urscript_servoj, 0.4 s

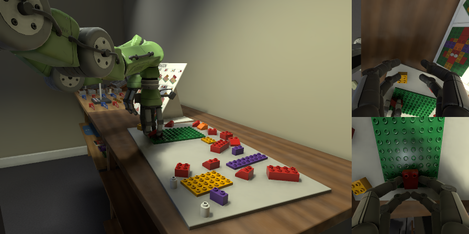R joints -49 -2 64 35 140 119 -81, 389 156 785, 0 0 -100, -1 -100 0, 31, tips 18 -22 146, 18 24 146, -18 8 142, -18 -7 142. L joints 24 -24 56 83 112 157 -73, 394 339 824, 0 0 -100, 95 32 0, 42, tips 18 29 146, 18 -29 146, -18 -29 146, -18 29 146. Torso joints 665. Base. Camera 174 -596 1018, 37 90 -23, 93 -38 0
servoj([-0.8514, -0.0321, 1.1163, 0.6068, 2.4361, 2.0846, -1.4189]) # right
rq_move(193) # right
set_thumb([0.018, -0.022, 0.146]) # right
set_index([0.018, 0.024, 0.146]) # right
set_middle([-0.018, 0.008, 0.142]) # right
set_ring([-0.018, -0.007, 0.142]) # right
servoj([0.4192, -0.4122, 0.9793, 1.4570, 1.9545, 2.7382, -1.2735]) # left
rq_move(171) # left
set_thumb([0.018, 0.029, 0.146]) # left
set_index([0.018, -0.029, 0.146]) # left
set_middle([-0.018, -0.029, 0.146]) # left
set_ring([-0.018, 0.029, 0.146]) # left
set_torso([0.665])
set_base([0.000, 0.000, 0.0000])

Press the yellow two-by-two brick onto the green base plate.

servoj([-0.7996, -0.1205, 1.2409, 0.6456, 2.3839, 2.1877, -1.4599]) # right
rq_move(167) # right
set_thumb([0.018, -0.030, 0.147]) # right
set_index([0.018, 0.032, 0.147]) # right
set_middle([-0.018, 0.028, 0.146]) # right
set_ring([-0.018, -0.028, 0.146]) # right
servoj([0.3522, -0.4658, 0.9792, 1.5325, 1.9924, 2.7937, -1.2167]) # left
rq_move(170) # left
set_base([0.000, 0.000, 0.0002])
